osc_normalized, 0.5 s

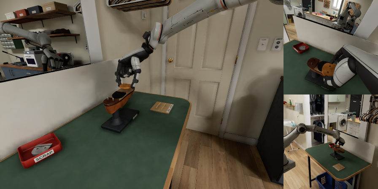R 739 -366 1066, 12 33 -93, 96 -29 2, 36, tips 22 27 176, 21 104 178, 9 64 89, -15 61 79, -31 60 72. Camera 558 251 1263, 15 -91 -38, -99 -15 -3

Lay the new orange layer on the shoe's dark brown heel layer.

[0.209, 0.180, -0.075, 0.000, 0.000, 0.000, 0.69, 0.000, 0.000, 0.000, 0.000, 0.000, 0.000, 0.000, 0.000, 0.000, 0.000, 0.000, 0.000, 0.000, 0.000, 0.000]
